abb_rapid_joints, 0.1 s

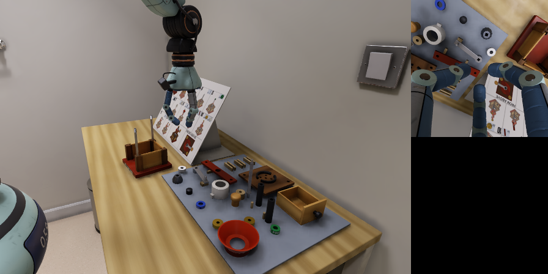R joints -15 23 105 -4 48 -78, 467 115 202, 1 -3 -100, -9 100 -3, 27, tips 0 -22 146, 18 11 147, -19 11 146. Torso joints 317. Base. Camera 210 -494 428, 43 81 -39, 89 -46 3
MoveAbsJ [-14.7,23.5,104.5,-3.8,47.7,-77.9], vmax, fine, tool0;
g_MoveTo 26.9;
Set_thumb [0.0,-21.6,146.1];
Set_index [18.3,10.7,146.7];
Set_middle [-18.7,10.9,146.5];
Set_torso [316.6];
Set_base [0.0,0.0,0.0];

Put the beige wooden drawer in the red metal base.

MoveAbsJ [-9.0,26.4,100.6,-3.1,48.5,-83.2], vmax, fine, tool0;
g_MoveTo 27.1;
Set_thumb [0.0,-21.7,146.1];
Set_index [18.9,10.6,146.8];
Set_middle [-18.7,10.8,146.5];
Set_base [-0.1,0.0,0.0];
